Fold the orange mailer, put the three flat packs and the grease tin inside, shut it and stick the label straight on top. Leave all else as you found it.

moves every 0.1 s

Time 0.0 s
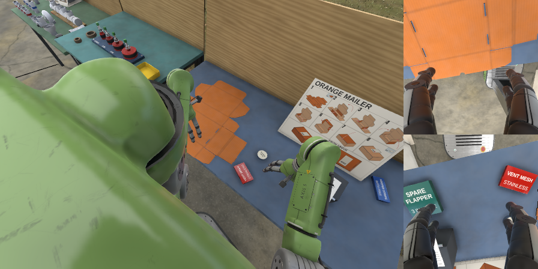C558 R579669302500600500437500577126t518426647i518574647m482574647r482426647e551622232 L480657360500600500563500423126t518574647i518426647m482426647r482574647e476618286 E550558

R500499499 L500499499
B499502500
B497507502
B494515503
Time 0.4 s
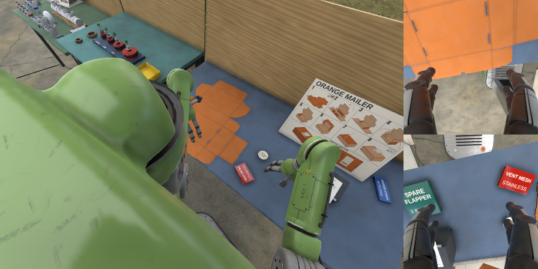C557 R579669302500600500437500577126t518426647i518574647m482574647r482426647e550622232 L480657360500600500563500423126t518574647i518426647m482426647r482574647e476617287 E550558

B491523505
B488531506
B485537507
B483543508
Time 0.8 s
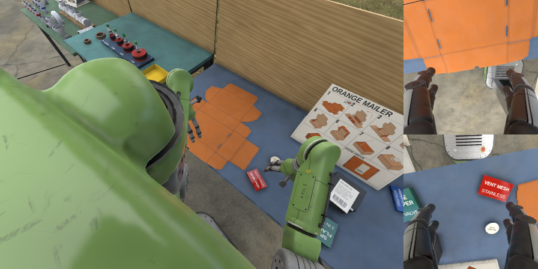C558 R579669302500600500437500577126t518426647i518574647m482574647r482426647e552622231 L480657360500600500563500423126t518574647i518426647m482426647r482574647e478617285 E550558

B480548510
B478553511
B477556512
B476559512
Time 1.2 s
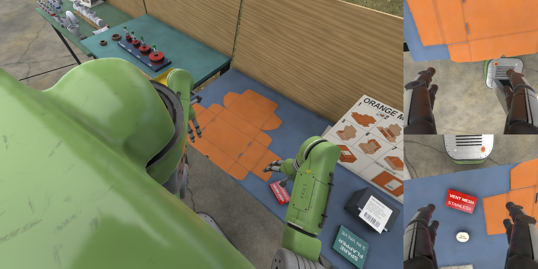C558 R579669302500600500437500577126t518426647i518574647m482574647r482426647e553622230 L480657360500600500563500423126t518574647i518426647m482426647r482574647e479617285 E550558

B475561512
B475563513
B475563513
B475562512
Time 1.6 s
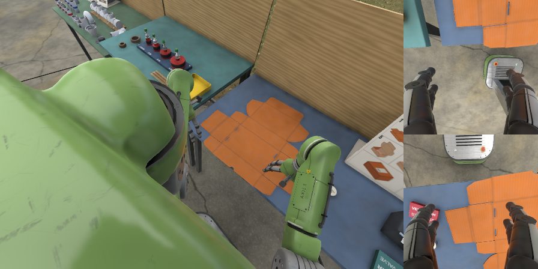C558 R579669302500600500437500577126t518426647i518574647m482574647r482426647e554622230 L481657360500600500563500423126t518574647i518426647m482426647r482574647e480617285 E550558

B475560512
B476557512
B478553511
B481548510
